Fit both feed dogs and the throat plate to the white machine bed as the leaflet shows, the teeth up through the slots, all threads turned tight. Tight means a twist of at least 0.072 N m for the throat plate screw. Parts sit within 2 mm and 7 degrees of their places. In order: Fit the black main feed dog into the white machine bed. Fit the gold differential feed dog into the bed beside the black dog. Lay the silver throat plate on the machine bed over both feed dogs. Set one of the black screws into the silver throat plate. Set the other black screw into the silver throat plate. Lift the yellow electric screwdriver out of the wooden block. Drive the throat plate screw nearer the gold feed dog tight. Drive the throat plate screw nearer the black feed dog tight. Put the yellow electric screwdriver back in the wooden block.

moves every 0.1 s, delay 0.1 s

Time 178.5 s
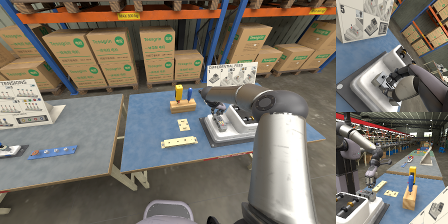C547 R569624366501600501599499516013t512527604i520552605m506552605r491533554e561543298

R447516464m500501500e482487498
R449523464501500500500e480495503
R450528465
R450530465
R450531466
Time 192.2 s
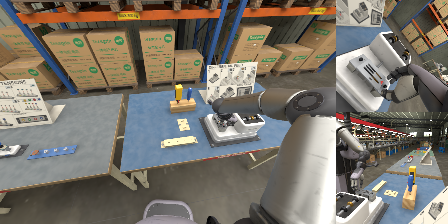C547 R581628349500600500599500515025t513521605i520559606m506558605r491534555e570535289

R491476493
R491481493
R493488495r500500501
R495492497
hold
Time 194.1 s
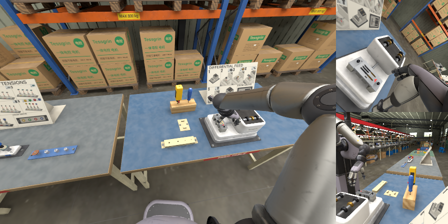C547 R578619347500600500599500515081t513490603i518588605m504589605r489584604e570529284

R491497505504499500500t500509501i500490500m500488500r500491499e500501501
R482495513508498500500t500509501i500491500
R470492523513497501500t500506500i500497499m500495500r500496500
R459489532518495501500t500501500r500498500
R452488538521494501500t500506500i500499500m500498500
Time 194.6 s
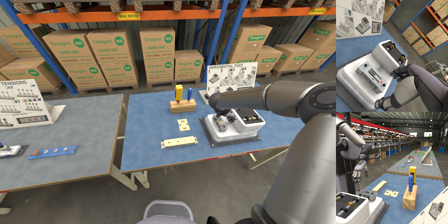C547 R572617352499600510598499517066t513500604i518579605m504579605r489579602e568529285

R448487541523494501500t500501500i500498500m500498500e472500513
R447487541523494502500
R447487542524493502500
R447487542524493502500t500499500
R447487542524493501500
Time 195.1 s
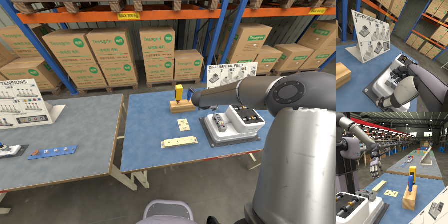C547 R552612370496592540597494525063t513502604i518577605m504578605r489578602e556529290

R446488542524493501500e465514516
R446488542524494502500e469519517
R448490540523494502500e487530520
R453490537521494502500e503539522
R463491530517495501500e511540519
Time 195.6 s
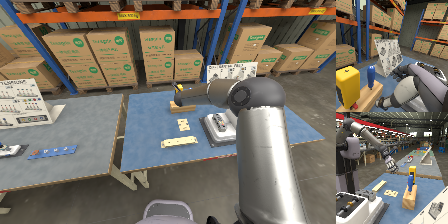C547 R530607388489574566594487530063t513501604i518577605m504578605r489578602e544535297

R474492523514497501500e509534515
R484494515510498501500e504523509
R490496508e501514506
hold
hold
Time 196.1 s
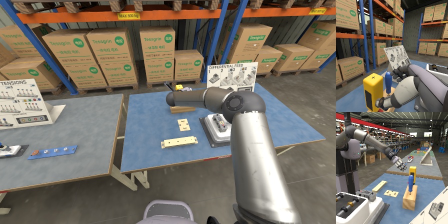C547 R521605396485563576593483532063t513501604i518577605m504578605r489578602e546548303

hold
hold
R499499499
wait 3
R498505505501500500500
R496511512
R494519521
R493523527501500499500
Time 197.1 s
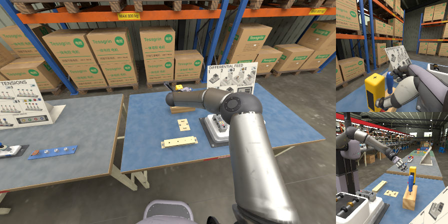C547 R520606398485562577593483532063t513501604i518577605m504578605r489578602e545550304

R493522526
R494517521
R496510514501500500500
R498506508
hold
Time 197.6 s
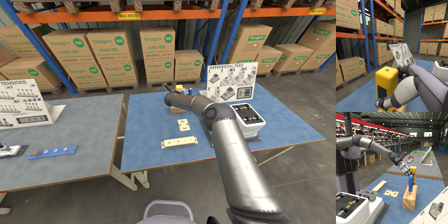C547 R518614408485562577593482532063t513501604i518577605m504578605r489578602e537563307

hold
hold
R499499499
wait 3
Rt501507500i500494500m500494500r500493500
Rt502520500i500485500m499487500r500485500
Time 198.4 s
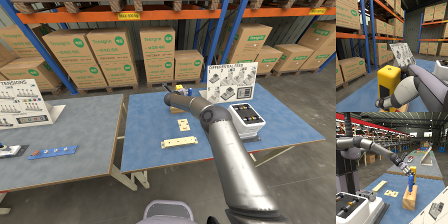C547 R518615409485561578593482531063t513502604i518577605m504577605r489578602e536564307

Rt503521500i500485500m499488501r499487501
Rt502516500i500487500m500489501r499488501
Rt502514499i500488500m500489500r500489500
Rt502521497m501488499r501489499
Rt502528494i500488499m500487498r501489498
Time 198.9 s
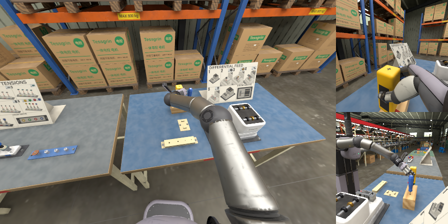C547 R518615409485561578593482531038t515514606i518566606m503563607r489560603e536564307

Rt502532493m501486497r501487497
Rt500534492m500485495r501487497
hold
hold
hold
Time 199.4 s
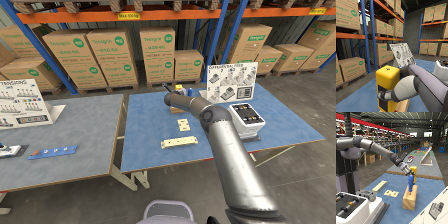C547 R518615409486561578593482531036t516514607i519565607m502561607r489557603e536564307

R498489499
R498476499
R499456499
R500440497e511467494
R503431494e516462491
R510431490
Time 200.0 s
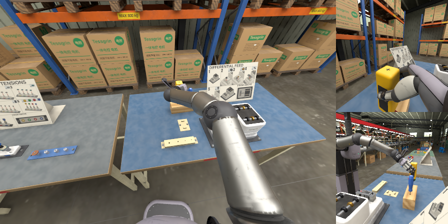C547 R518605409486561578593482531037t516514607i518565607m502561607r488557604e537558306

R523444480500502500500
R537460469500504500500
R547475460500505500500
R552485455500506500500
R553492452500506500500e550474470
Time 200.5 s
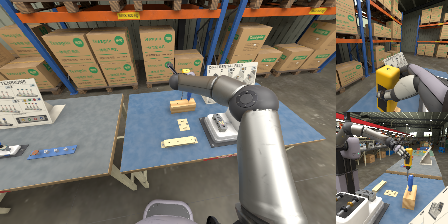C547 R528584401488561578594482529036t518514607i518565607m502560607r489556603e550541299

R552497450499506500500
R551500449499506500500
R551501448499506500500
R550502448500506500500
R549502447500506500500e550501460
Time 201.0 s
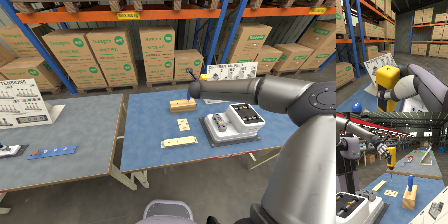C547 R550582382494561579596482521036t518514607i518565607m502560607r489556603e569531286

R549502447500506499500e553511458
R549502448500505499500e554517454
R547503450500505499500e553526453
R543503454499505500500e549535454
R534502462499504500500e542540460
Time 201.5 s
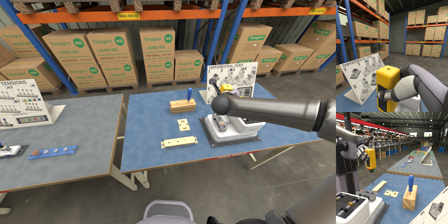C547 R570583361500561579597482514036t518514607i518565607m502560607r489556603e590535269

R527501471500503500500
R517500481500502500500
R509500488
hold
R501499497
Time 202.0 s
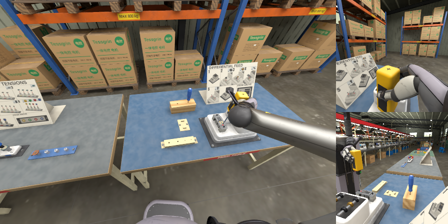C547 R581585350503562579598482510036t518514607i518565607m502560607r489556603e602547256

hold
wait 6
R498498499
hold
hold
R501502498
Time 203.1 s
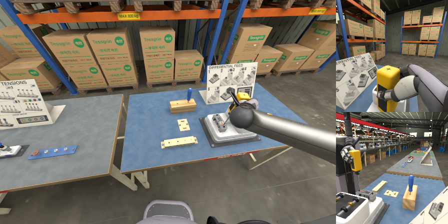C547 R582585349503562579598482510036t518514607i518565607m502560607r489556603e603548255

R504506498
R504509497
R503509498
R500507499
R499506499
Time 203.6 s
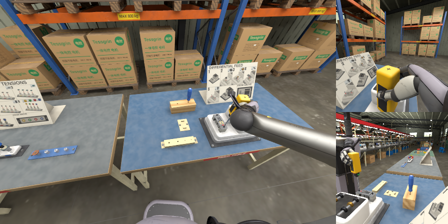C547 R583587349503562579598482510036t518514607i518565607m502560607r489556603e604549255

R499506499
R499505499
R499505499
R499505500
hold
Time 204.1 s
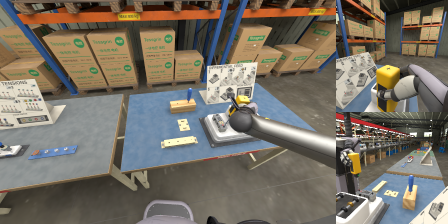C547 R584589349504561579598481510036t519514607i518565607m502560607r489556603e604550256

hold
hold
hold
hold
hold
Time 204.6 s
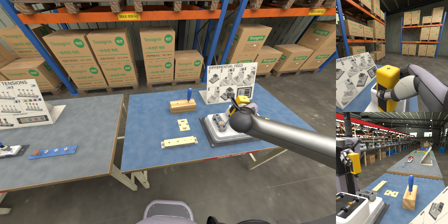C547 R584589349504561579598481510036t519514607i518565607m502560607r489556603e604550256

hold
hold
R499505501
hold
hold
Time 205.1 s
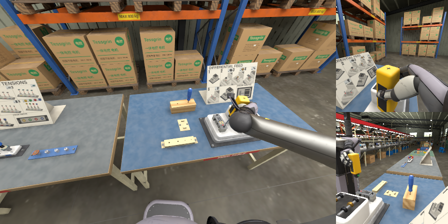C547 R584589349504561579598481510036t519514607i518565607m502560607r489556603e604550256

hold
hold
hold
hold
hold
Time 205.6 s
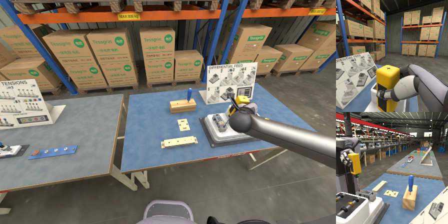C547 R584589349504561579598481510036t519514607i518565607m502560607r489556603e604550256

hold
R499505501
hold
hold
hold
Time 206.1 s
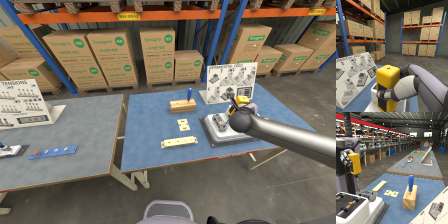C547 R584589349504561579598481510036t519514607i518565607m502560607r489556603e604550256

hold
hold
R499505500
hold
hold
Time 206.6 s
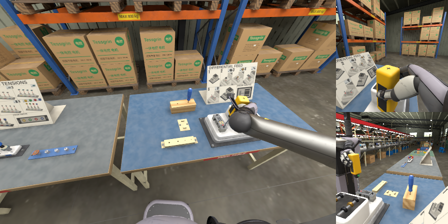C547 R584589349504561579598481510036t519514607i518565607m502560607r489556603e604550256

R500505501
hold
hold
R499505501
hold
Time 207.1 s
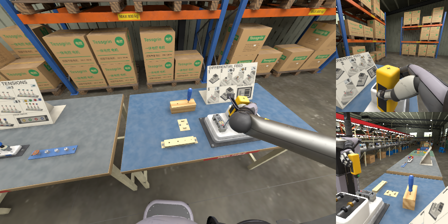C547 R584590349504561579598481510036t519514607i518565607m502560607r489556603e604550256

hold
hold
hold
R499505500
hold
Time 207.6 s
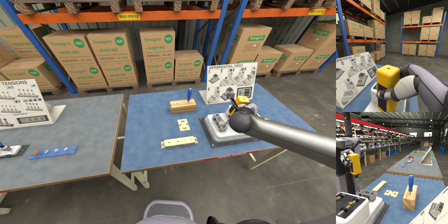C547 R584590349504561579598481510036t519514607i518565607m502560607r489556603e604550256

hold
hold
hold
hold
hold
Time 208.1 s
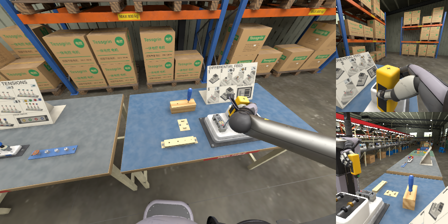C547 R584590349504561579598481510036t519514607i518565607m502560607r489556603e604550256

hold
R500505502499501500500
hold
hold
hold
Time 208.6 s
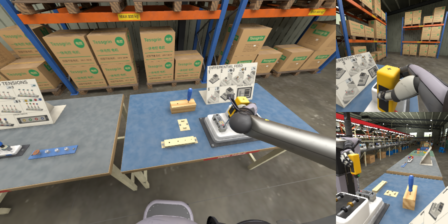C547 R583590349503561579598481511036t516514607i519565607m503561607r489558604e605551256

hold
R502503502
R502500502
R502500502499500500500
R502500502499497500500
R502500502500493499500e507518489
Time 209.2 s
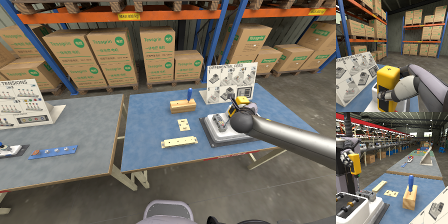C547 R583589349501561579598482512036t516514607i519564607m502561607r489558604e605551254

R502499501500491499500
R501498501500492499500e508524487
R500497500500494499500
R499495500
R498492500
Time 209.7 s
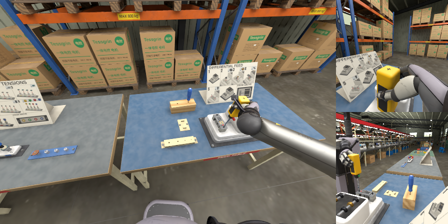C547 R584589349493562578596482523036t517514607i518565607m502560607r488556604e607559249

R498487503
R497486508500502500500
R494489523500503499500
R490494538500505498500
R486498547500505498500
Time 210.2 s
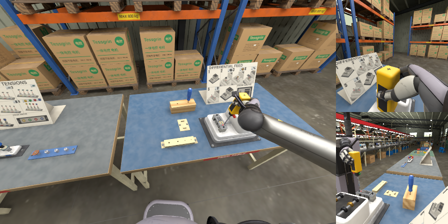C547 R583586352494562578596481523036t518514607i518565607m502560607r488556604e606555251

R485500547500505498500
R487500538501504498500
R490499527501503498500
R494499517
R496498509
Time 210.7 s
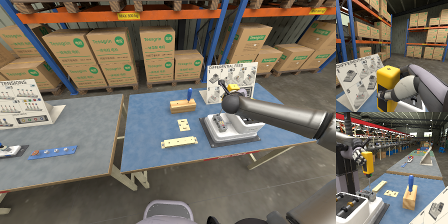C547 R579586369500562579596478517036t518514607i518565607m502560607r488556604e595543270

R498498504500501500500
hold
hold
hold
hold
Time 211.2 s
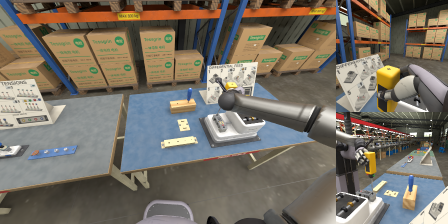C547 R579586371502562579596478515036t518514607i518565607m502560607r488556604e592542273

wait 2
R498500498
R498503497
R498505497
R499506497
R499505498
R499505498
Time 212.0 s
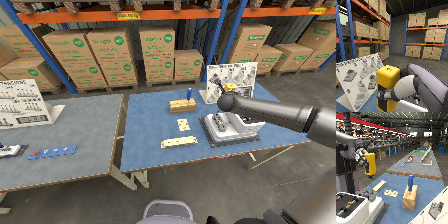C547 R578588371502562579596478515036t518514607i518565607m502560607r488556604e592543273

R498505499
R499506499
hold
hold
hold
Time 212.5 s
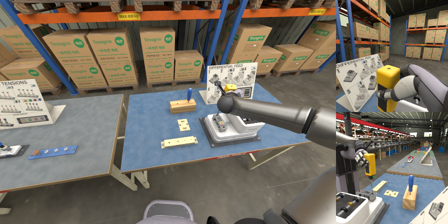C547 R579589371502561579596477515036t519514607i518565607m502560607r489556604e593543274

hold
R499505501
hold
hold
hold
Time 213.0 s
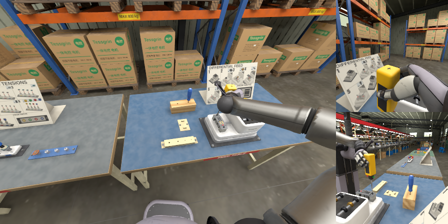C547 R579589371502561579596477515036t519514607i518565607m502560607r489556604e593543274

hold
hold
hold
R499505500
hold
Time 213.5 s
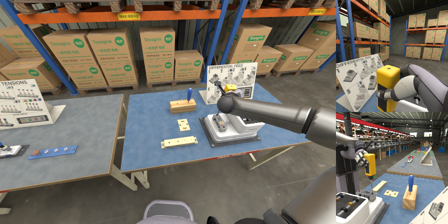C547 R579589371502561579596477515036t519514607i518565607m502560607r489556604e593543274

hold
R499505501
hold
hold
hold
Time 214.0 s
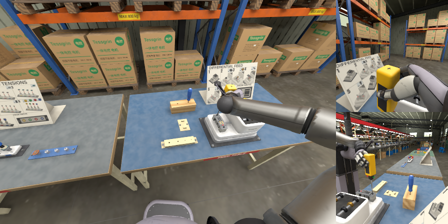C547 R579589371502561579596477515036t519514607i518565607m502560607r489556604e593543274

R499506500
hold
hold
hold
R499506501
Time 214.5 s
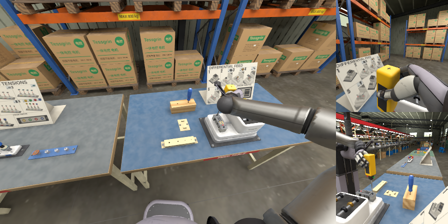C547 R579589371502561579596477515036t519514607i518565607m502560607r489556604e593543274

hold
hold
hold
hold
hold
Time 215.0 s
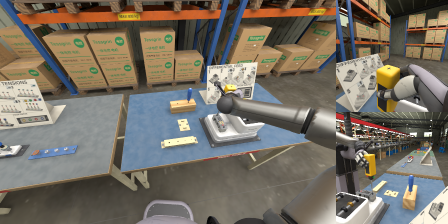C547 R579589371502561579596477515036t519514607i518565607m502560607r489556604e593543274

R499506501
hold
hold
hold
hold
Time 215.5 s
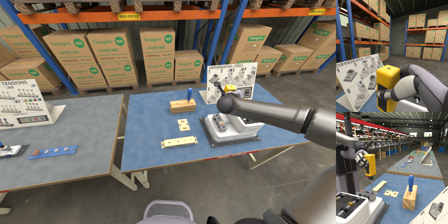C547 R578589371502561579596477515036t519514607i518565607m502560607r489556604e593543274

R499506501
hold
hold
hold
hold
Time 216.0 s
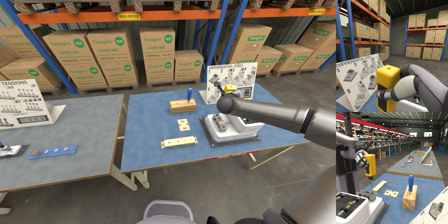C547 R578589371502561579596477515036t519514607i518565607m502560607r489556604e593544274

hold
hold
hold
hold
hold
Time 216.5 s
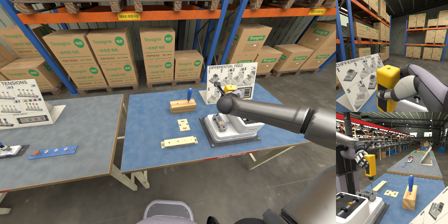C547 R578590371502561579596477515036t519514607i519565607m502560607r489556604e593544274

hold
hold
hold
hold
hold
